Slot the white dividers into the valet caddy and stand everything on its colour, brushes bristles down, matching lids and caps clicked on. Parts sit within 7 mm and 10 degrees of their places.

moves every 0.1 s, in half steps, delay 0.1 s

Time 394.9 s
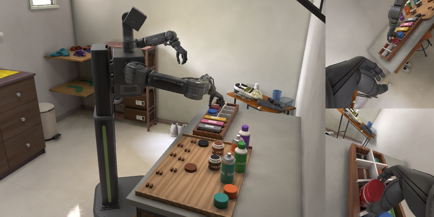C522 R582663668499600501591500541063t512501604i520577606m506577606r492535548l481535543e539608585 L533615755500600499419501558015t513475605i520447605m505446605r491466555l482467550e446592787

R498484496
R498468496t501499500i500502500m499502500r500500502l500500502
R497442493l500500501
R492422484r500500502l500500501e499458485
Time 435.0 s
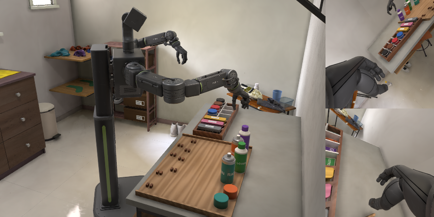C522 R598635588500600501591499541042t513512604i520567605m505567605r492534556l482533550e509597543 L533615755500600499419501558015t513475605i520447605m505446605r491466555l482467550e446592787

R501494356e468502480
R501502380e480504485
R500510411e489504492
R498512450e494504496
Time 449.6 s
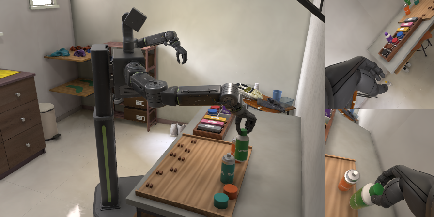C522 R584627521501600500591499541023t513520604i520556605m505556605r492535548l482534543e496596536 L533615755500600500419500558015t513475605i520447605m505446605r491466555l482467550e446592787

R499368536r500501499e521456512
R500392566e510466506
R501418597e496476502
R502452625e489490496
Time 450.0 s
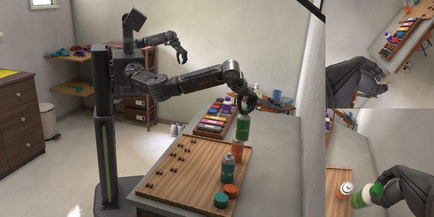C522 R585610527501600500591499541022t513521604i520556605m505556605r492535547l482535543e498591537 L533615755500600500419500558015t513475605i520447605m505446605r491466555l482467550e446592787

R503484642e491500495
R504508649e496504497
R505522650e503502501
R505526650
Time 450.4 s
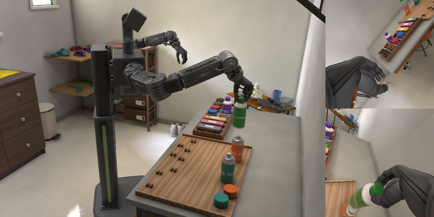C522 R586608552500600499591500541022t513521604i520556605m505556605r492536547l482535543e496591536 L533615755500600500419500558015t513475605i520447605m505446605r491466555l482467550e446592787

R505528650
R505528650
R506528652
R504528653
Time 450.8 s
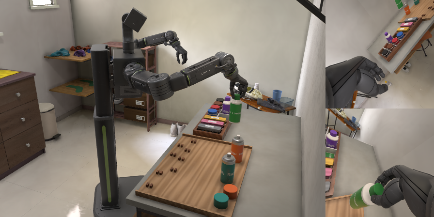C522 R587612573500600499591500541022t513521604i520556605m505556605r492536547l482535543e499590538 L533615755500600500419500558015t513475605i520447605m505446605r491466555l482467550e446592787

R503526651
R505526650
R504526649e566486546
R504526649e570480555
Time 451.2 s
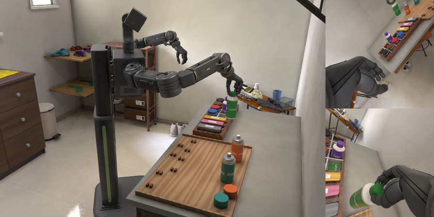C522 R589618600500600500591500541022t513521604i520556605m505556605r492536547l482535543e510589544 L533615755500600500419500558015t513475605i520447605m505446605r491466555l482467550e446592787

R504526649
R504526649
R504528649
R505536641
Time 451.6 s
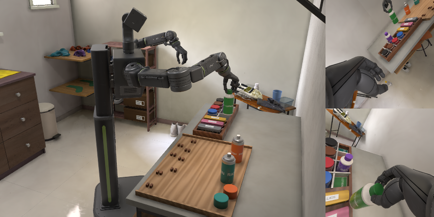C522 R590623624500600500591500541022t513521604i520556605m505556605r492536547l482535543e522586555 L533615755500600500419500558015t513475605i520447605m505446605r491466555l482467550e446592787

R504548635e568500587
R502556607
R499556573
R498542538
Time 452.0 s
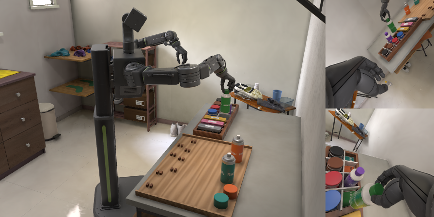C522 R591630642500600500591500541022t513521604i520556605m505556605r492536547l482535543e530586565 L533615755500600500419500558015t513475605i520447605m505446605r491466555l482467550e446592787

R497524512
hold
hold
hold
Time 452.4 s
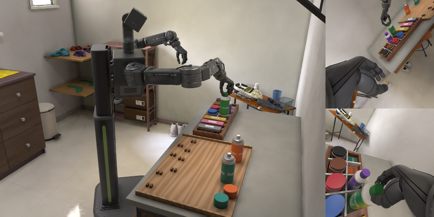C522 R591635645500600500591500541022t513521604i520556605m505556605r492536547l482535543e532588569 L533615755500600500419501558015t513475605i520447605m505446605r491466555l482467550e446592787

R499496498
hold
R499498498
R499510498502500499500
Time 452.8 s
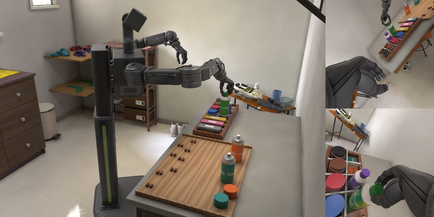C522 R591635645500600500591500541022t513521604i520556605m505556605r492536547l482535543e532589569 L533615755500600499419501558015t513475605i520447605m505446605r491466555l482467550e446592787

R498522496
R498536496
R498544496
R499544498
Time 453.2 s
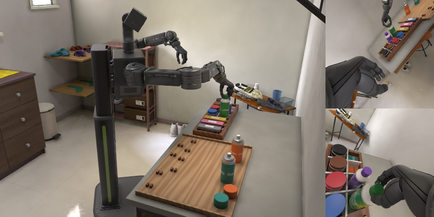C522 R591640645501600501591499541022t513521604i520556605m505556605r492536547l482535543e532591568 L533615755500600499419501558015t513475605i520447605m505446605r491466555l482467550e446592787

R497540499
R497530499
R497524499t501515496i499491498m500494498
Rt500504499i500497499m500498499
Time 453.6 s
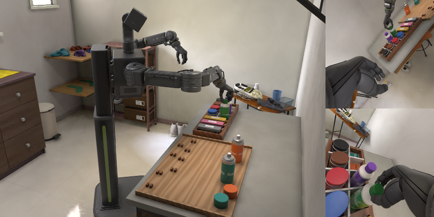C522 R591646645501600501591499541023t513521604i520556605m505556605r492536547l482535543e533594568 L533615755500600499419500558015t513475605i520447605m505446605r491466555l482467550e446592787

R497502499t500499500i500501500m500501500
Rt500499500i500501500m500501500
Rt500499500i500502500m500502500
Rt500498500i500502500m500502500
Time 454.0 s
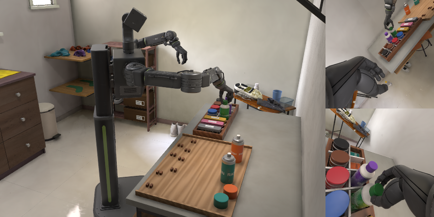C522 R591647645501600501591499541027t512518604i521558606m505559605r492536547l482535543e533595569 L533615755500600499419501558015t513475605i520447605m505446605r491466555l482467550e446592787

Rt501494500i499507500m500506500r500500501l500500501
Ri499507500m500508500r500500503l500499503
Rm500506500r500499503l501497504
Rt500499500m500502500r500499505l500499503
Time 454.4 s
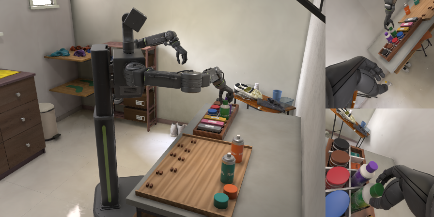C522 R591647645501600501591499541040t513513604i520565606m505566605r492535550l482534545e533594569 L533615755500600499419501558015t513475605i520447605m505446605r491466555l482467550e446592787

R498500496m500499500
R497500495l500500501
Rr500500502l500500501
Rl500500501
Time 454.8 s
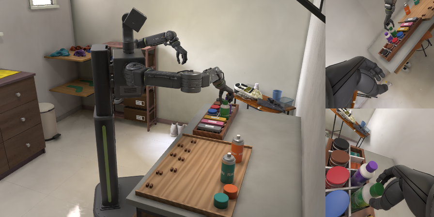C522 R591647645501600501591499541040t513513604i520566606m505566605r492534553l482533547e533595568 L533615755500600499419501558015t513475605i520447605m505446605r491466555l482467550e446592787

Rl500500501
Rr500499501l501499503
Rl501499502
hold
R499488498
R499472498m500501500
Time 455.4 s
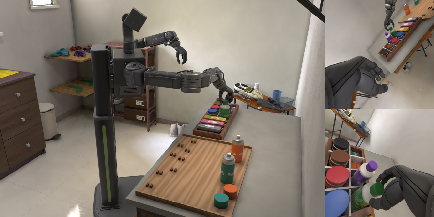C522 R591647644501600501591499541040t513513604i520566606m505565605r492533555l482533550e533594568 L533615755500600499419501558015t513475605i520447605m505446605r491466555l482467550e446592787

R497448495t500494500i500506500m500506500e497472499
R495424485t500488500i500511500m500512500
R492414460t500488500i500511500m500511500
R487418426500504500500m500507500
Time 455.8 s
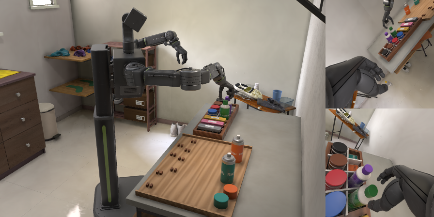C522 R591637643501600501591499541059t513503604i520575606m505576605r492533555l482533550e531590566 L533615755500600499419501558015t513475605i520447605m505446605r491466555l482467550e446592787

R483438393500512500500
R478466369500520500500
R477488358501524502500e425506416
R476504352501524502500e420512420
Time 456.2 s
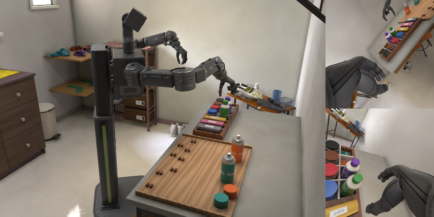C522 R588629627501600501594499535065t513500604i520578606m505578605r492533555l482533550e524588558 L533615755500600499419501558015t513475605i520447605m505446605r491466555l482467550e446592787

R476510352498522501500e416516425
R475514353498520501500e412518431
R476514355498520501500
R476514355500520500500
